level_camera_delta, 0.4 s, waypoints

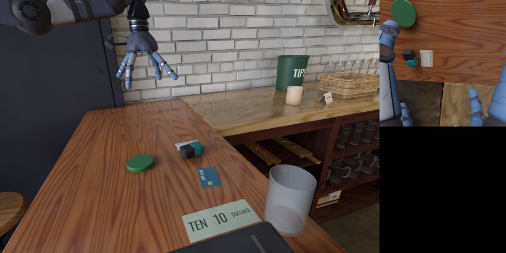R -154 104 668, 0 100 0, 41 0 91, 150, tips 0 -86 146, 114 0 129, 0 85 147, -115 0 129. Base. Camera 345, -1 39 92, 100 4 0

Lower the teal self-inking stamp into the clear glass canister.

R500500500500500500500t500500500m500500500r500500500 B591438519
